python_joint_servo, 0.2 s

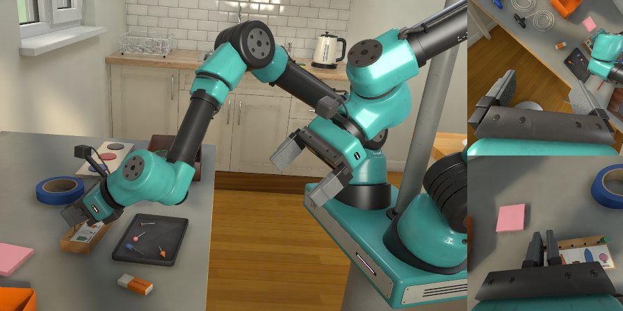R joints -22 61 91 -110 51 -50, 802 26 63, 76 -31 -57, -37 -93 1, 9. L joints -5 -4 133 98 -21 89, 429 259 236, 71 6 -70, 26 -95 19, 94. Camera 714 824 509, -27 -89 -37, -96 26 7
right.servo_j([-0.378, 1.071, 1.586, -1.918, 0.893, -0.874])
right.gripper.move(0.009)
left.servo_j([-0.092, -0.061, 2.329, 1.715, -0.373, 1.546])
left.gripper.move(0.094)

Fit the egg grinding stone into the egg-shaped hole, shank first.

right.gripper.move(0.019)
